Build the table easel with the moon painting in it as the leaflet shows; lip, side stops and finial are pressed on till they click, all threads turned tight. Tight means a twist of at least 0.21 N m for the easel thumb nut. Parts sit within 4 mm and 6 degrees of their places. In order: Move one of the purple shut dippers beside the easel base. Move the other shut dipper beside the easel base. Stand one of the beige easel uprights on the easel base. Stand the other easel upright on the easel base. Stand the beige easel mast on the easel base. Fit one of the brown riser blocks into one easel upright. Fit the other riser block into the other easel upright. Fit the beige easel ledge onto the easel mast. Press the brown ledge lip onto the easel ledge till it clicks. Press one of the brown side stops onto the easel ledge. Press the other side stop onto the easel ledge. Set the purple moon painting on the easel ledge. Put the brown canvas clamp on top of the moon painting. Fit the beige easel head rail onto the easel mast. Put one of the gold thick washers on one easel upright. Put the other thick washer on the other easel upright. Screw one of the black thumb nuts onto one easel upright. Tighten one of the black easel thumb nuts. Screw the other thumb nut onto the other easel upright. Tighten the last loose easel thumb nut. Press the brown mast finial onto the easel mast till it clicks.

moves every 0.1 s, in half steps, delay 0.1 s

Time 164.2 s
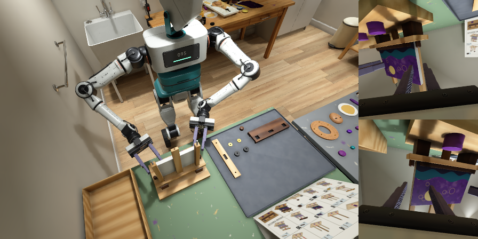C553 R457686321563500422578500563067e366645416 L513686345480500402598498480030e587642430

R452478503513512509500 L568472556519482484500e545442528
R468488507518512513500e488482524 L564482545521480481500e532446525
R479494509519514511500e485480527 L556490536522482484500e520450520
R484500510521514510500 L550494530522484484500
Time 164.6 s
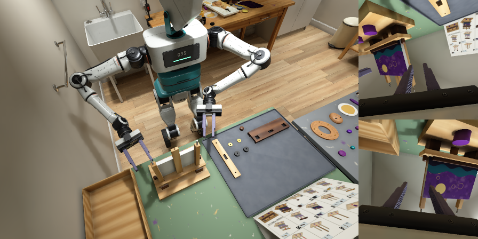C553 R448682322555512417583499555067e361639424 L527681356493514401599489491030e595630436

R485498511519512511500 L550492530522484484500
R487500515521512513500 L550494528522486487500
R487500521524512512500 L551494523522490490500e522452532
R488502524524510512500 L551494523523494491500e521448540
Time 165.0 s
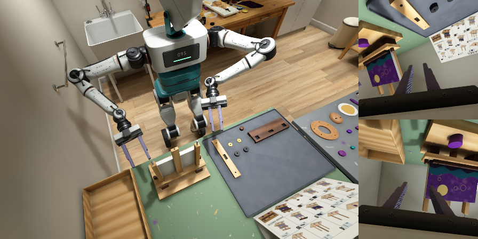C553 R445682325545529416588498547067e359637427 L538679362505531405598479499030e599620441

R486504525524510512500 L550494525523494491500e520452541
R486502535526510512500 L558496524526494491500e525452551
R485504554535510517500 L576498526533498492500e541458578
R487504570541510520500 L587498531538504493540e550472598
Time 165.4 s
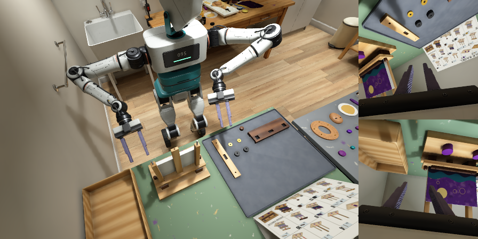C553 R442682333535550420592498539067e358635430 L551678367512548413596472497030e606610454

R491504587545506521500 L593504530539510497540e543476606
R489504599548504521500 L594510526541516498540
R487502600547504519500 L590512522538522501540
R485498588539504516500 L579514518533524502539
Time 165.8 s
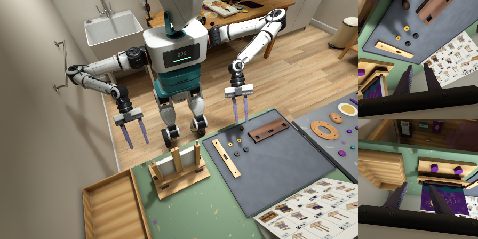C553 R440682353522578441594500535067e359634428 L572679373506571430594473480055e615605476

R486494578535502514500 L571516516528526501500e517522536
R485494566532502512500 L571522516527528502500e523548522
R489494546523504510500 L575532520529534504500e522562511
R492496530516504506500 L578536523527538502500e517564496
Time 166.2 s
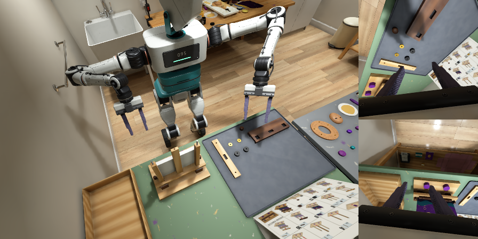C553 R437681369513591462594500534067e361633424 L589683376491584447588482456083e619614482

R493498518510502504500 L583542527524544502500
R496500507504502501500 L590552530524550502500
L593562533520552501500
L592568537514550499500
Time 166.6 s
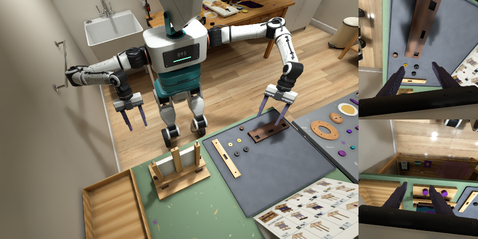C553 R436680372511594467595500532067e361633423 L608693382474592471567495426083e619624475

L581568538508544497500
L563564531505534497500
L541554520503522497500
L521542510e496512486
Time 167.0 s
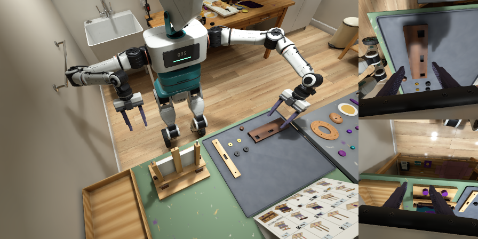C553 R436680372511594467595500532067e361633423 L624708389468594486542501409083e618632467

L509524502500502497500
L503508500
hold
hold
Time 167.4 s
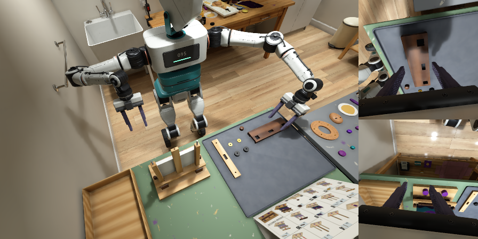C553 R436680372511594467595500532067e361633423 L625712390468594487540500408083e617632466

L501510498
L500524497
L500536497
L500540497498500499500
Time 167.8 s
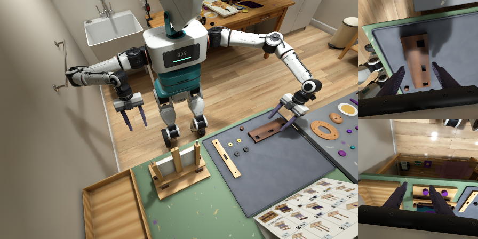C553 R436680372511594467595500532067e361633423 L625715390469594487540500408083e617633465

L500534497
L500524500
L501516498
L500510500
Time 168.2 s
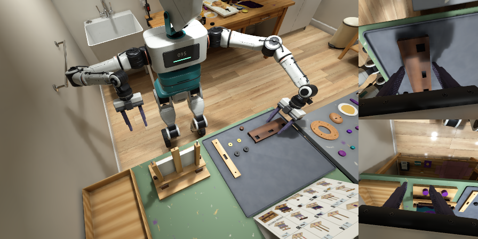C553 R436680372511594467595500532067e361633423 L625723389469594486540500408083e616637464

L500504500
hold
hold
hold
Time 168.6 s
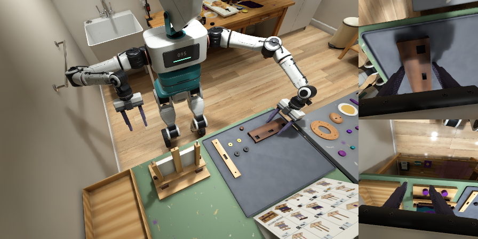C553 R436680372511594467595500532067e361633423 L625724389469594486540499408083e616638464

L500500500500500500482
hold
hold
hold
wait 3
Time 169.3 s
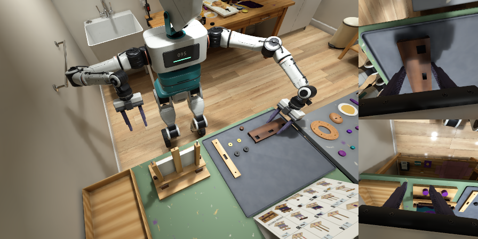C553 R436680372511594467595500532067e361633423 L625724389469594486540499408075e616638464

hold
R500494500e500492500 L500496500e500492497
R500482500e500478500 L500482500e500480497
R500466500e500464500 L498464499e498464499
R500454500e501456498 L500452500e500454500
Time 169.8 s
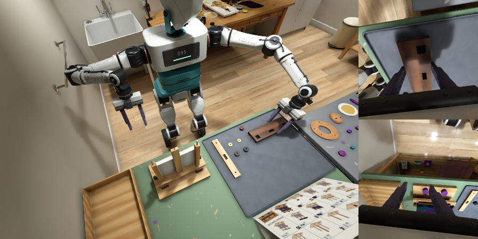C553 R436677372511594467595500532067e361631423 L625721389469594486540500408075e616636464

R500450500e501452498 L500446500e502452501
R500452500e501454498 L500448500e502454501
R500460500e500458500 L500458500e500458500
R500474500e499466502 L499474502e500470497
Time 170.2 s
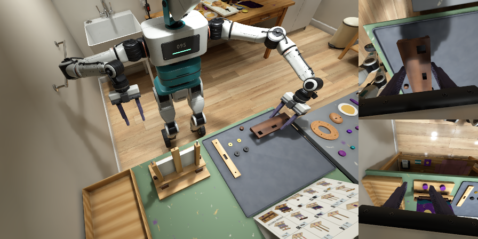C553 R436666372511594467595500532067e361621423 L626710389469594486540499408075e616625464

L499490502
hold
L500498500
hold
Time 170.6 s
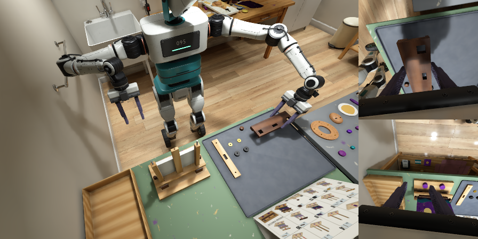C553 R436664372511594467595500532067e361617423 L625708389469594486540499408075e616621464

hold
L492484503499498502500
L485468508499494502500
L473444516500488500500
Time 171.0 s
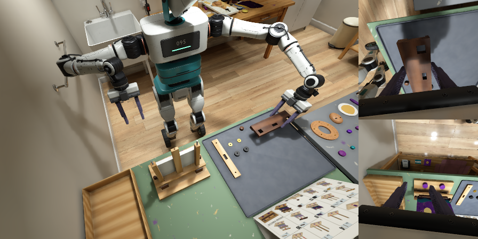C553 R436664372511594467595500532067e361617423 L624705390469594485542499409075e618619467

L460426521502484501500
L452414528500482503500e515456566
L450414531500480503500
L449416535500478503500
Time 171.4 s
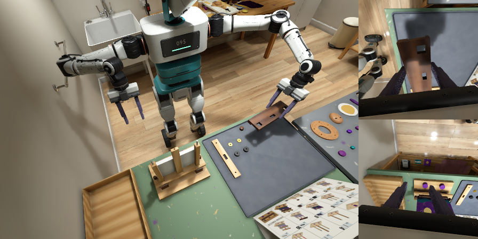C553 R436664372511594467595500532067e361617423 L614687396472594480555499416075e621610482

L449416535500478503500
L446418535502478501500
L446418535502476501500
L445420537500474503500
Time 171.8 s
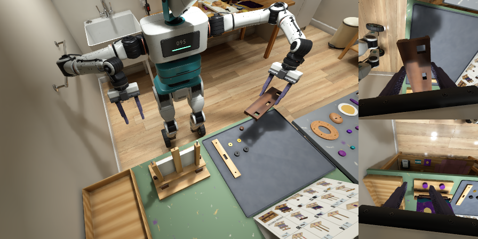C553 R436664372511594467595500532067e361617423 L603669404477594476569499428075e622608495

L446420538500474503500
L446422538502474504500
L445422537502474504500e496486520
L445420537502474501500e495478515
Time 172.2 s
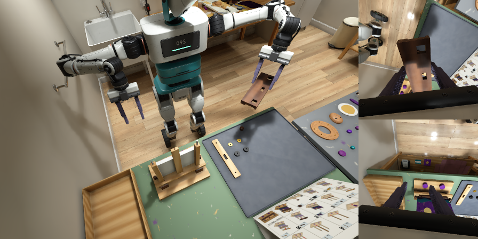C553 R436664372511594467595500532067e361617423 L591652412481594471583499444075e622607503

L446420538502472501500
L447422536502474501500
L451426532500476503500
L462442523500482503500
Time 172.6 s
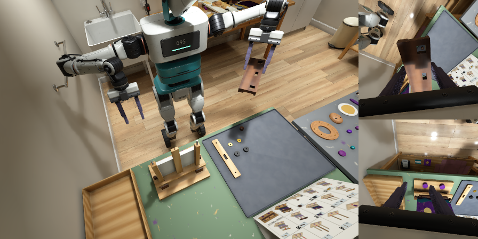C553 R436664372511594467595500532067e361617423 L580635421487594468592499462075e621602503

L475464513502490501500
L489482506502496501500
hold
hold
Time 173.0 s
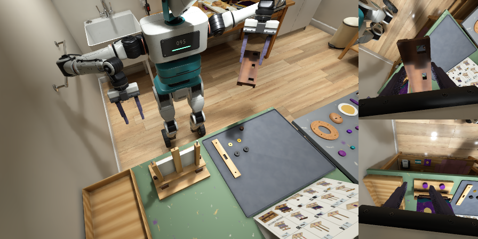C553 R436664372511594467595500532067e361617423 L577630423488594468594500467075e620599502

hold
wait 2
B501500497
B503500490
B504500479
